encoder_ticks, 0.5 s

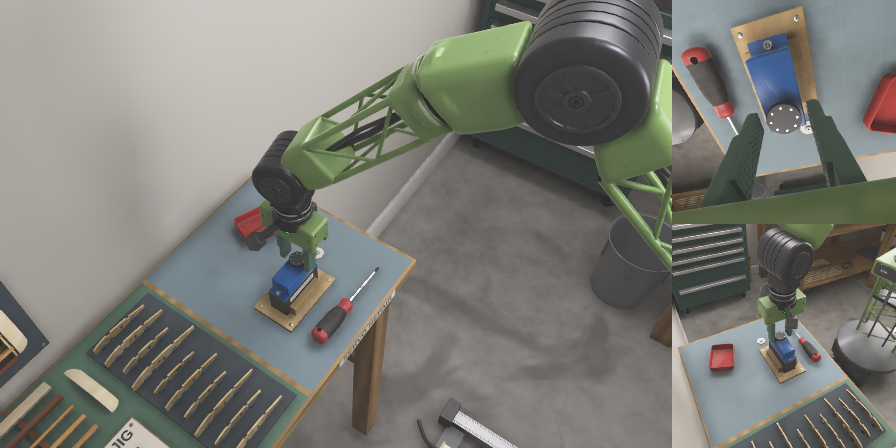R joints 2 42 94 0 44 -79, 911 -27 957, 0 0 -100, 97 -23 0, 44. Torso joints 641. Base. Camera 599 541 1886, 24 -57 -79, -93 -37 -1
2068,2531,3116,2046,2544,1154,44,641,0,0,2048

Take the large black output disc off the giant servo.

2069,2531,3117,2046,2542,1154,5,641,0,0,2048
